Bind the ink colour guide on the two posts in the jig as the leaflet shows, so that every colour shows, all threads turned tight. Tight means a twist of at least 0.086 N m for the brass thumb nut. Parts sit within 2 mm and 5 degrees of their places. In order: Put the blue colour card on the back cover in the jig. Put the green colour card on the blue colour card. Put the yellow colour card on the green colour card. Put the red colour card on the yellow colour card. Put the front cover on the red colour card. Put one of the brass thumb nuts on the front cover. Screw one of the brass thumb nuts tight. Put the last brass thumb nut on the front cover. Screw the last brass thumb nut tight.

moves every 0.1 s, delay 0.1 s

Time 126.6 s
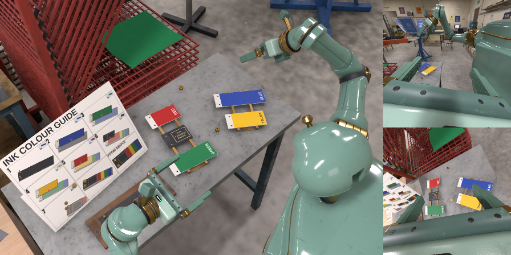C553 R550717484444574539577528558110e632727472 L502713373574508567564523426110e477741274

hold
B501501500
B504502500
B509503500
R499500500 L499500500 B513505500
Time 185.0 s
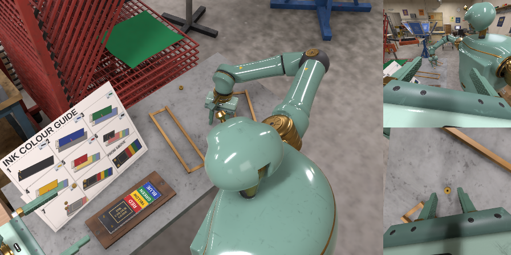C553 R525794471494598480404500528046e596713473 L439690336574508567564523427110e439727256

R501506499513500496500
R501507499512500496500
R500507499509500497500
R499509500
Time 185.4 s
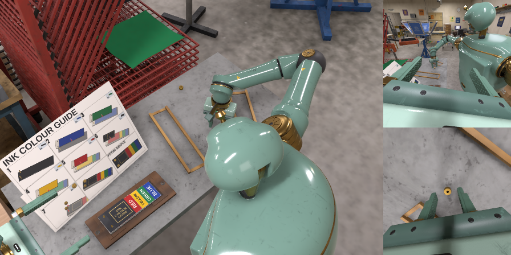C553 R525797471500600497404500528046e594714474 L439690336574508567564523427110e439727256

R500511500
R501508500
hold
hold
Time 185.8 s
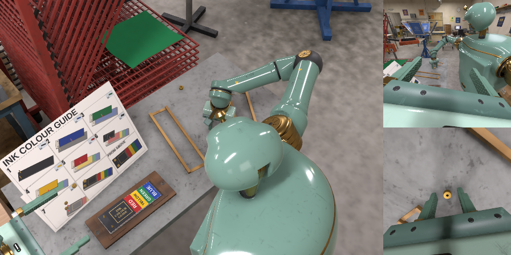C553 R525800471500600499404500528046e592716475 L439690336574508567564523427110e439727256

R500499500501500500460
R500499500501500500460
R500500500500500500460
R501500500500500500483
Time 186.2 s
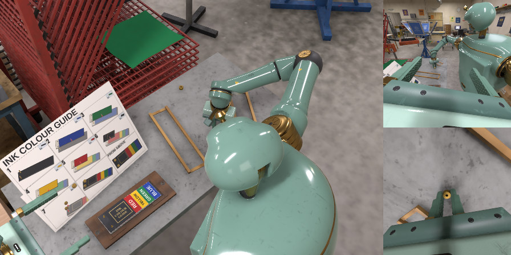C553 R525800471500600500404500528017e592716475 L439690336574508567564523427110e439727256

hold
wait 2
R500489499500497500500
R499477499500494500500
R494468497499490500500
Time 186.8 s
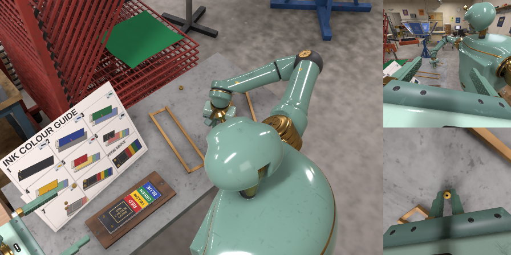C553 R525798471500600500404500527017e593715475 L439690336574508567564523427110e439727256

R486465493499487500500
R472474487500485500500
R459487480500484500500
R453496474500485499500e450521516
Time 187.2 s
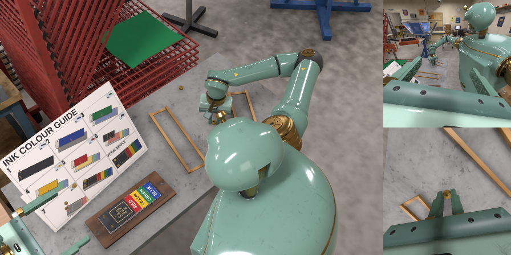C553 R519785468500600500400500509017e590715476 L439690336574508567564523427110e439727256

R455499470500485500500e448517512
R459498465500485501500e448516507
R464499460500485500500
R465499457500485500500
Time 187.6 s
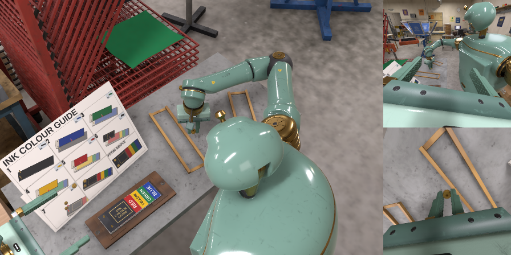C553 R500784456500600500401500486017e568724481 L439690336574508567564523427110e439727256

R466499457500485500500
R467499457499486500500
R466499458499486501500
R466500459500485501500
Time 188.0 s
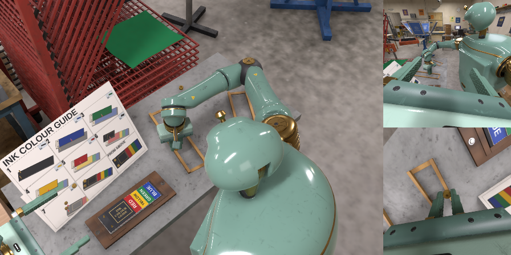C553 R487784439501600500406501467017e544729479 L439690336574508567564523427110e439727256

R464500459500484501500
R464501460500483500500
R463502461499482500500
R462502462499482501500
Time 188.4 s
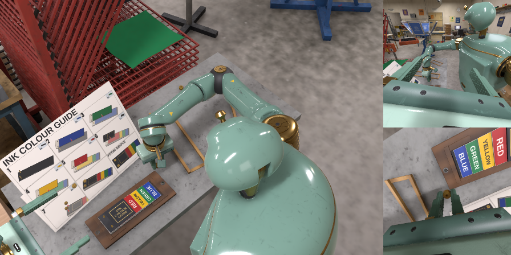C553 R470784420501600501417501444017e522730470 L439690336574508567564523427110e439727256

R461502463499481501500e459501467
R461502463500481501500
R461503463500482501500
R461503464499482501500
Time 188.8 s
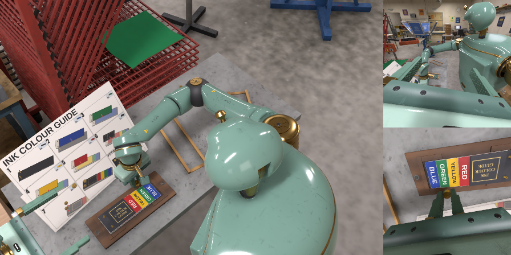C553 R454786403501600500436501423017e503729456 L439690336574508567564523427110e439727256

R460502464499482501500
R462502466500483501500
R465502467500484501500e479499455
R473502475499487502500
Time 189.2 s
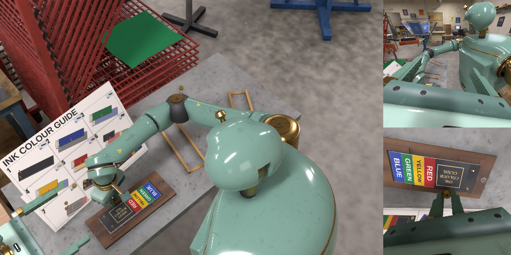C553 R437787387501600500459501409017e490727436 L439690336574508567564523427110e439727256

R482501484499491502500
R491500494
hold
R500500500500500500500
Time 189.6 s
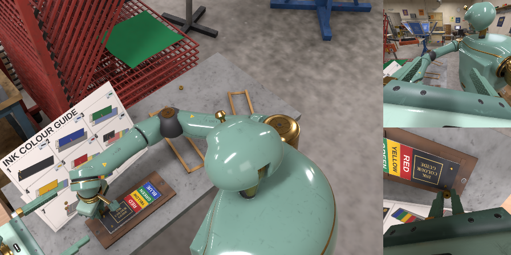C553 R429788379500600500471500404017e485727425 L439690336574508567564523427110e439727256

hold
hold
R501500501
R503501500
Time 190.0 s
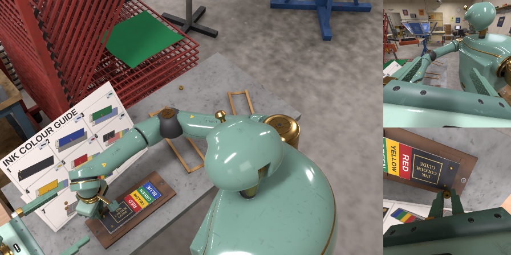C553 R429788379500600500471500404017e485727425 L438690336574508567564523427110e439727256

R504503499
R505503499
R505503500
R504504500
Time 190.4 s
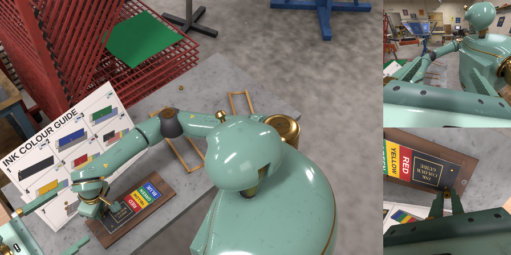C553 R430789379500600500471500404017e486727426 L438690336574508567564523427110e439727256

R503505500
R502505500
R501504500
R501504500
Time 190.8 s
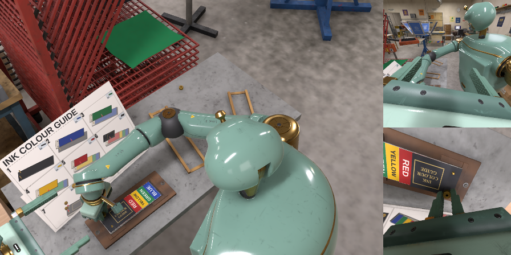C553 R431791379500600500471500404017e486729426 L439690336574508567564523427110e439727256

R500504500
R500503500
R500499500
hold
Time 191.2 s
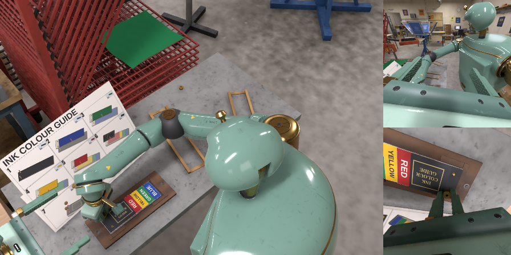C553 R431792379500600500471500404017e486730426 L439690336574508567564523427110e439727256

hold
hold
hold
hold
R500500500500513500500
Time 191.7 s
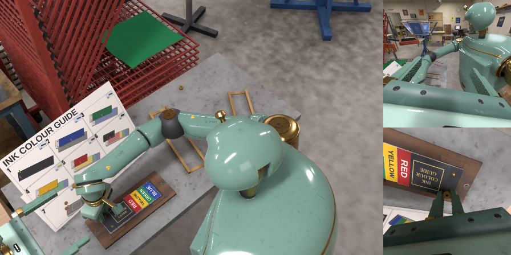C553 R431792379500600500471500404017e486729426 L439690336574508567564523427110e439727256

R501500500500527500500
R501500499500540500500
R501500499500550500500
R501500499500555500500e502513498
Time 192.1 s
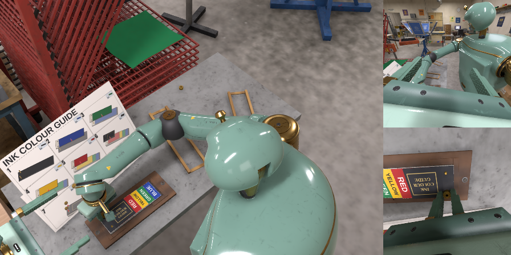C553 R431792379500600500432500427017e486731426 L439690336574508567564523427110e439727256

R500500499500555500500e502509498
R500500499500555500500
R500500499500556500500e500500499
R500500499500555500500
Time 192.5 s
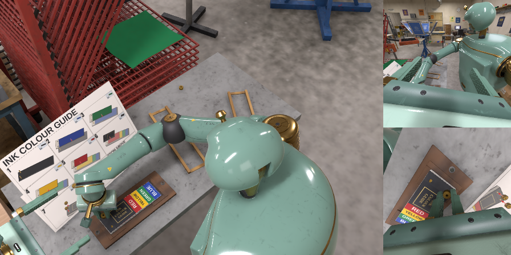C553 R431792379500600500400500501017e487734425 L439690336574508567564523427110e439727256

R499500499500556501500e501501501
R499500499500555501500e500499501
R499500499500556501500
R499500499500556500500e500501500
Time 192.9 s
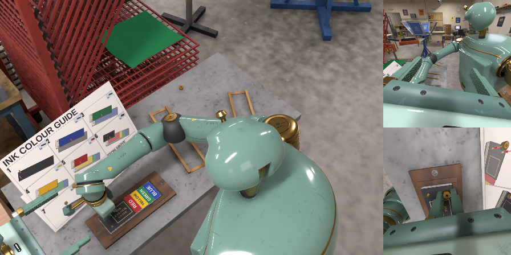C553 R432792379500600500433500575017e487734426 L439690336574508567564523427110e439727256

R498500500500555500500e500496501
R498500500500555501500
R498500500500555501500e500501500
R499500500500556501500e499500500
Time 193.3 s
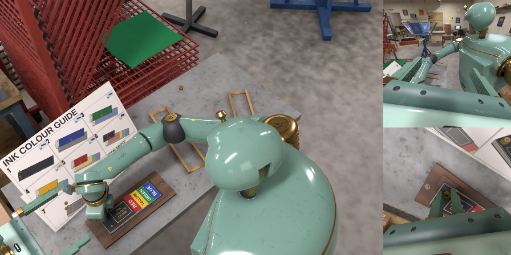C553 R432792379500600500510500600017e487734426 L439690336574508567564523427110e439727256

R499500500500556500500
R499500500500555500500e499499499
R499500500500556500500
R499500500501556500500e500499499
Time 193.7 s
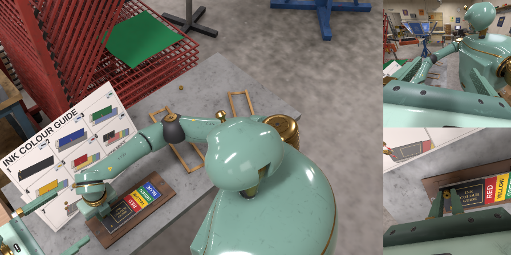C553 R431792379500600499574500568017e487735426 L439690336574508567564523427110e439727256

R499500501501555500500e499498500
R500500501500556500500e499499500
R500500501500556500500e500499500
R500500501500556500500
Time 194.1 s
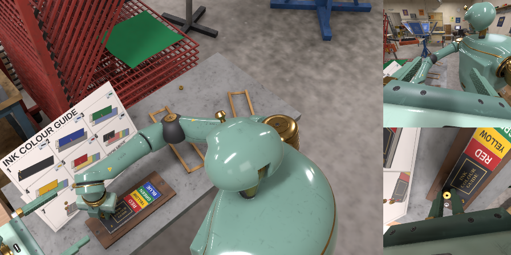C553 R431792379500600500598500480017e487735426 L438690336574508567564523427110e439727256

R500501501501552500500
R501501501500537500500
R501501500500520500500
R501501500500512500500
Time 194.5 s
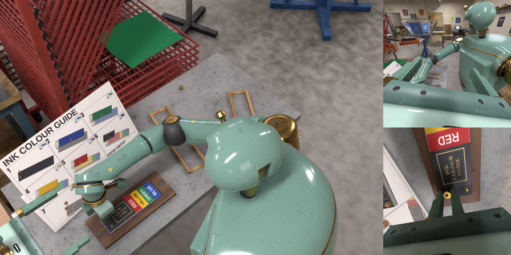C553 R431792379500600500567500426017e488736425 L438690336574508567564523427110e439727256

R501501500500510500500
R501501500500510500500
R501501500500509500510
R501501500500506500500
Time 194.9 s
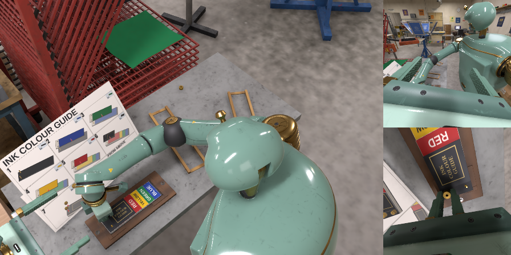C553 R431792379500600500554500416019e488737425 L439690336574508567564523427110e439727256

R501500500500503500500
hold
hold
R500499500500488500500
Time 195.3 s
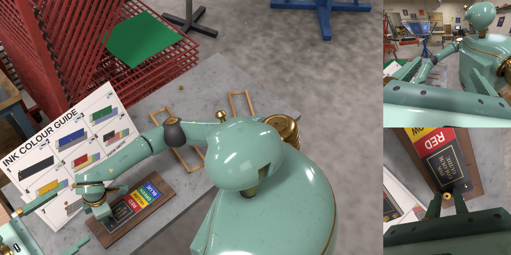C553 R431793379500600500550500414027e488738425 L439690336574508567564523427110e439727256

R500499500500474500500
R500499500500460500500
R500499500500450500500
R500500500500447500500
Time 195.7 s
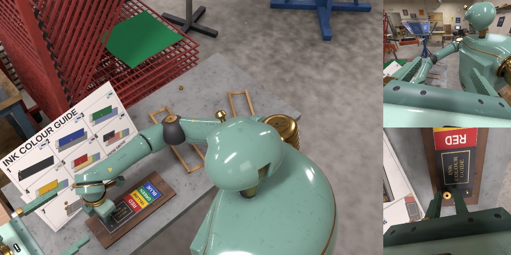C553 R431793379500600500583500445027e487736425 L439690336574508567564523427110e439727256

R500499500500446500500
R501499500500445500500
R501499500500446500500
R500499500500446500500
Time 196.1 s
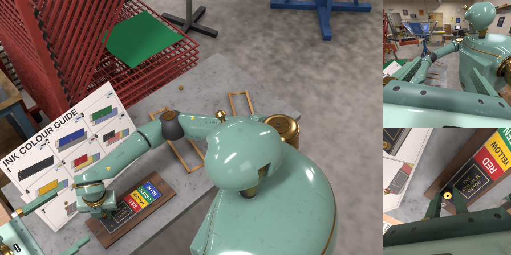C553 R431793379500600500598500522027e486731426 L439690336574508567564523427110e439727256

R500499500500445500500
R500499500499446501500
R501499499499446500500
R501499500500445500500
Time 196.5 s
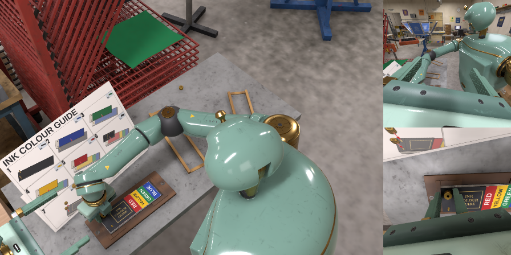C553 R431793379500600499551501586027e486726426 L438690336574508567564523427110e439727256

R500499500500445500500e499495499
R500499500500446501500
R500500499500447501500
R501500500500446500500
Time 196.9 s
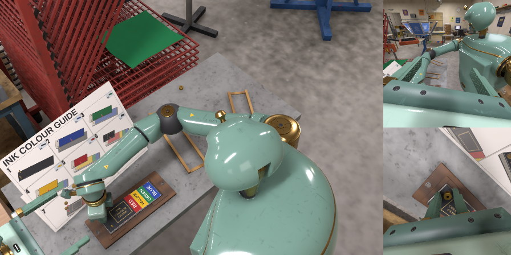C553 R431793379500600500472500596027e485723426 L438690336574508567564523427110e439727256

R500499500500446500500
R500499500500446500500
R500499500500446500500
R500499499500446500500
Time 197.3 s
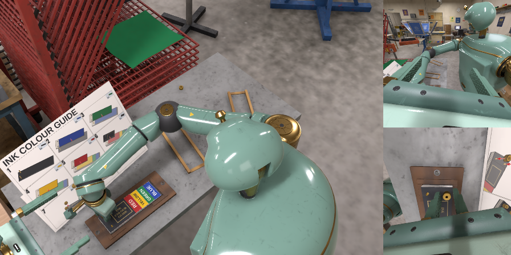C553 R431793379500600500411500546027e485720425 L439690336574508567564523427110e439727256

R501500500500446500500
R501499500500446501500
R501499500500446500500
R500499500500445500500
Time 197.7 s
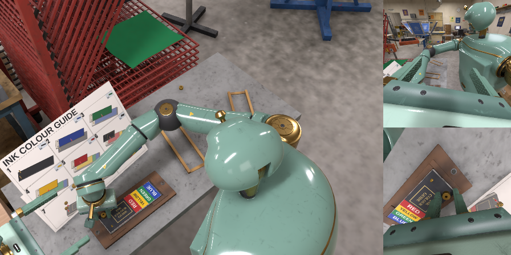C553 R431793379500600500403500477027e484717425 L438690336574508567564523427110e439727256

R500499500500447500500
R501499500500456500500
R501500500501467500473
R500500500500482500500
